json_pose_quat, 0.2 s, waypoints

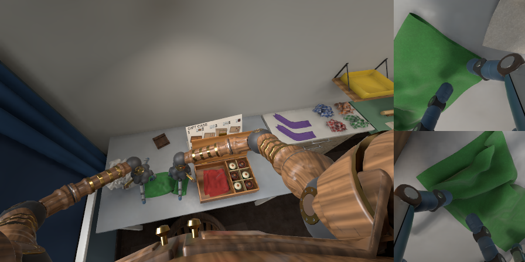R 462 39 67, 2 11 -99, 11 99 11, 35, tips 0 -28 179, 146 0 158, 0 27 179, -146 0 158. L 486 264 54, 1 2 -100, 10 99 2, 37, tips 0 28 179, 146 0 158, 0 -28 179, -146 0 157. Base. Camera 107 -12 1126, 55 -11 -83, -19 -98 0
{"right": {"position": [0.462, 0.039, 0.067], "rotation": [0.005, 0.054, 0.997, 0.057], "gripper": 0.035, "thumb": [0.000, -0.028, 0.179], "index": [0.146, 0.000, 0.158], "middle": [0.000, 0.027, 0.179], "ring": [-0.146, 0.000, 0.158]}, "left": {"position": [0.486, 0.264, 0.054], "rotation": [0.003, 0.050, 0.999, 0.008], "gripper": 0.037, "thumb": [0.000, 0.028, 0.179], "index": [0.146, 0.000, 0.158], "middle": [0.000, -0.028, 0.179], "ring": [-0.146, 0.000, 0.157]}, "base": [0.000, 0.000, 0.000]}

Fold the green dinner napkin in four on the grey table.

{"right": {"position": [0.441, 0.042, 0.068], "rotation": [0.002, 0.041, 0.997, 0.061], "gripper": 0.036, "middle": [0.000, 0.028, 0.179]}, "left": {"position": [0.466, 0.260, 0.054], "rotation": [0.000, 0.041, 0.999, 0.008], "ring": [-0.145, 0.000, 0.158]}}
